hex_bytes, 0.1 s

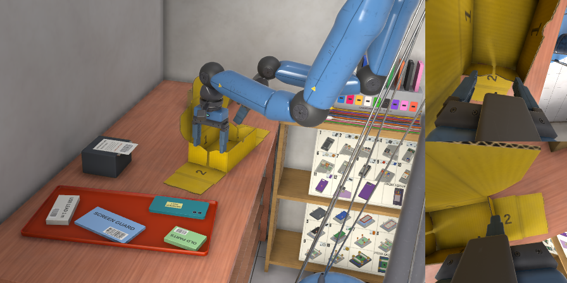R 117 641 1548, -37 91 20, 47 0 88, 0. L 19 642 1341, 1 100 0, 88 -1 -47, 80. Base. Camera 725, 2 43 90, 100 -4 0

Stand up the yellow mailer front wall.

7F79207A97FC7597FEFF4800800800800800800247800800800
